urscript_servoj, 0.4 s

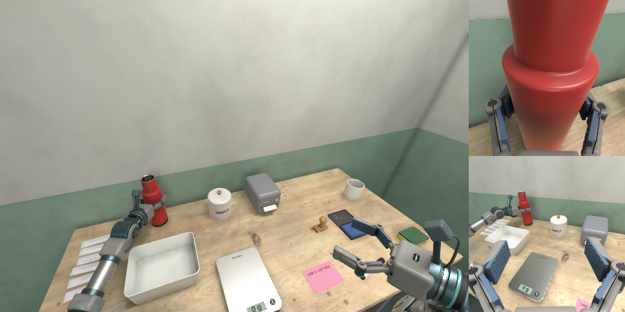R joints 14 66 88 143 -70 96 33, 230 -377 1274, 96 26 -14, 26 -97 -5, 96. L joints 77 4 -54 46 -128 23 2, 829 -38 1033, 82 -53 -22, -54 -84 1, 71. Torso joints 302. Base. Camera 114 -47 1629, 75 -41 -52, -48 -88 0
servoj([0.2373, 1.1472, 1.5284, 2.4999, -1.2262, 1.6742, 0.5678]) # right
rq_move(0) # right
servoj([1.3460, 0.0647, -0.9415, 0.8039, -2.2357, 0.4082, 0.0284]) # left
rq_move(65) # left
set_torso([0.302])
set_base([0.000, 0.000, 0.0000])

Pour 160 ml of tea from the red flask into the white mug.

servoj([0.2402, 1.1483, 1.5346, 2.4992, -1.2204, 1.6785, 0.5698]) # right
servoj([1.3690, 0.0749, -0.9315, 0.8412, -2.2632, 0.4543, 0.0686]) # left
rq_move(92) # left
set_base([0.000, 0.000, -0.0001])
